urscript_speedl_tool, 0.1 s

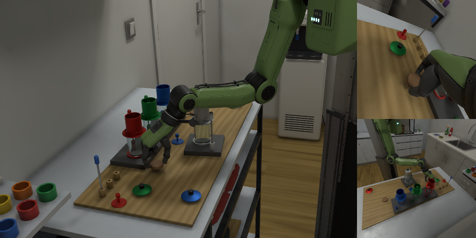R -113 666 1114, -3 99 10, -93 1 -37, 24, tips 15 19 124, 15 73 126, 6 43 70, -10 40 62. Base. Camera 709, -3 42 91, 100 6 0

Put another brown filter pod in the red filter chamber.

speedl(in_tool([-0.019, 0.003, -0.199, 0.01, 0.00, 0.14]), a=5)
rq_move(231)
set_thumb([0.000, 0.000, 0.000])
set_index([0.000, 0.000, 0.000])
set_middle([0.000, 0.000, -0.014])
set_ring([0.000, 0.000, 0.000])
set_base([0.000, 0.000, 0.00])
